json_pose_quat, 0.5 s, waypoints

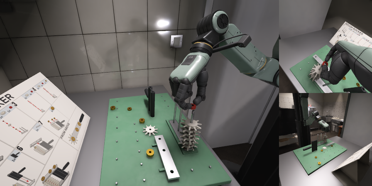R 479 142 190, -10 18 -98, 87 49 0, 6, tips 22 37 128, 24 71 131, 8 53 78, -13 50 69. Base. Camera 631 481 422, 2 -89 -46, -100 0 -4
{"arm": {"position": [0.479, 0.142, 0.190], "rotation": [0.090, -0.503, -0.858, -0.052], "gripper": 0.006, "thumb": [0.022, 0.037, 0.128], "index": [0.024, 0.071, 0.131], "middle": [0.008, 0.053, 0.078], "ring": [-0.013, 0.050, 0.069]}, "base": [0.000, 0.000, 0.000]}

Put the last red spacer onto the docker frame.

{"arm": {"position": [0.474, 0.146, 0.183], "gripper": 0.000, "thumb": [0.022, 0.040, 0.127], "index": [0.024, 0.068, 0.129]}}
